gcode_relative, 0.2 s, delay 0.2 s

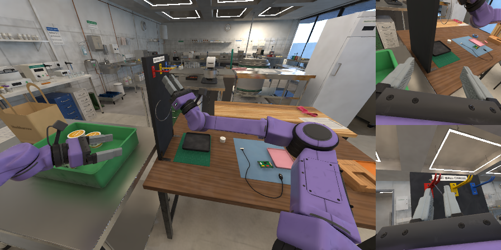R 638 -233 1228, 69 28 66, 38 -92 -1, 24. L 580 22 1036, 23 -93 -28, -97 -24 -2, 94. Head -29 32. Camera 129 -43 1344, 75 -41 -52, -48 -88 0

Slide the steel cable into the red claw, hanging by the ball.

T1 G91 G1 X-20.5 Y-9.9 Z0.8
